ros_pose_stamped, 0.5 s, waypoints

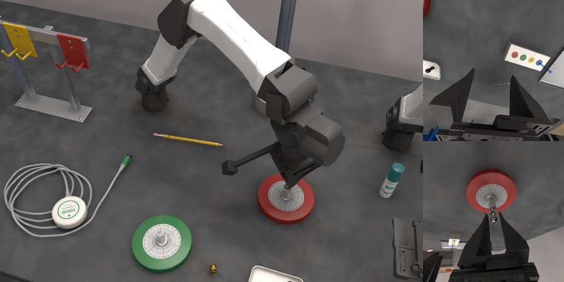R 284 59 79, -20 29 -94, -84 -54 1, 23. L 397 295 111, -3 -3 -100, 0 100 -3, 75. Camera 814 34 827, -62 -15 -77, -22 97 -2
right_pose: {position: {x: 0.2841, y: 0.0586, z: 0.0793}, orientation: {x: -0.864, y: 0.471, z: 0.158, w: 0.083}}
right_gripper: {position: 0.0230}
left_pose: {position: {x: 0.3966, y: 0.2946, z: 0.1113}, orientation: {x: 0.002, y: -1.000, z: 0.015, w: 0.014}}
left_gripper: {position: 0.0750}

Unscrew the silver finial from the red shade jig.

right_pose: {position: {x: 0.2777, y: 0.0549, z: 0.0736}, orientation: {x: -0.485, y: 0.859, z: 0.081, w: 0.144}}
right_gripper: {position: 0.0246}
left_pose: {position: {x: 0.3966, y: 0.2944, z: 0.1113}, orientation: {x: 0.001, y: -1.000, z: 0.015, w: 0.014}}
